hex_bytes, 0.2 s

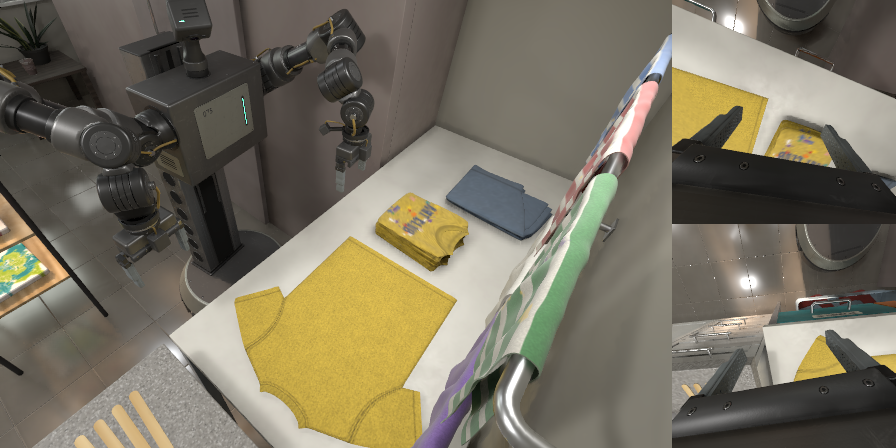R -356 635 484, 0 100 0, 53 0 85, 110. L 69 631 803, 0 100 0, 53 0 85, 110. Base. Camera 1649, 3 72 70, 100 -4 0

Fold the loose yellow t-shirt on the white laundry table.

8067FE8018008008000007FE7ED7FC800800800000800800708
